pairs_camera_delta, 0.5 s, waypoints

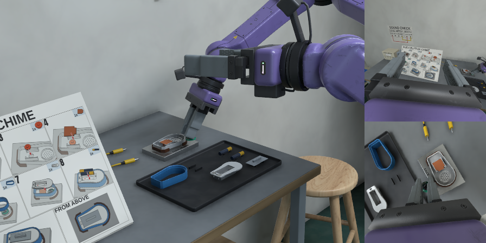R 16 27 1594, -41 90 14, -42 -32 85, 16. L 43 -90 908, -85 -9 53, 53 -18 83, 94. Base. Camera 684, -4 -93 -37

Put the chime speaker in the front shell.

R: position x=-34 y=-8 z=+44 rotation rx=+0.0 ry=-0.5 rz=-0.1 grip=-5 | L: position x=+0 y=+0 z=+0 | base forward=+0 left=+0 turn_left=+0.0
